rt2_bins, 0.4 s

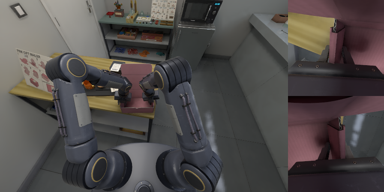R 471 -71 29, 0 -25 -97, 1 -97 25, 35. L 468 166 27, 1 24 -97, 0 -97 -24, 35. Base. Head 0 54. Camera 41 0 717, 58 0 -81, 0 -100 0

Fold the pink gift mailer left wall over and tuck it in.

0 128 128 128 128 128 128 174 128 128 126 128 128 128 173 128 128 128 128 128
